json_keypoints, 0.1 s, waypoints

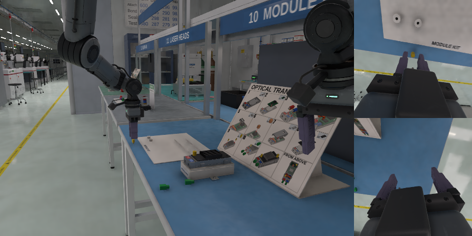R 258 -260 195, 26 -3 -97, 3 -100 4, 94. L 284 549 36, 0 0 -100, -31 -95 0, 28. Base. Camera -209 -427 341, 58 78 -21, 80 -60 0
{"right": {"points": [226.8, -256.0, 310.9, 256.0, -203.1, 192.6, 259.9, -316.9, 197.6]}, "left": {"points": [284.0, 549.5, 156.2, 276.0, 526.1, 36.3, 291.0, 572.2, 36.2]}, "base": [0.0, 0.0, 0.000]}

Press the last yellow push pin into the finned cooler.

{"right": {"points": [227.3, -256.6, 310.8, 256.1, -203.4, 192.5, 260.1, -317.3, 197.2]}, "left": {"points": [281.8, 549.7, 139.5, 274.9, 526.0, 19.6, 289.5, 572.2, 19.4]}, "base": [-0.2, -0.4, 0.000]}
